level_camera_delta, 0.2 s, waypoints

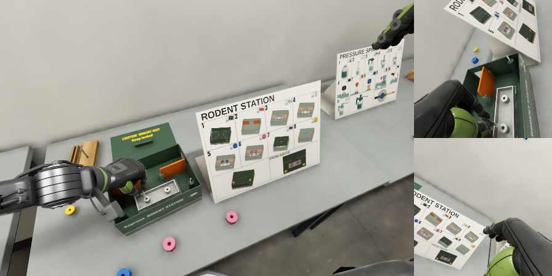R 307 151 287, 0 100 0, -20 0 98, 96, tips 15 -12 123, 21 106 124, 4 106 125, -13 107 122, -28 104 102. L -186 513 260, 4 100 5, -54 7 -84, 0, tips 16 -38 125, 16 -54 126, 6 -44 66, -10 -42 59, -22 -41 54. Base. Camera 627, 0 76 65, 100 0 0

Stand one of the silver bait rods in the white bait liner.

R499500500500500500500 L500514499499500501500t501493498i501507498m500500500r501501501l500500500 B500500500
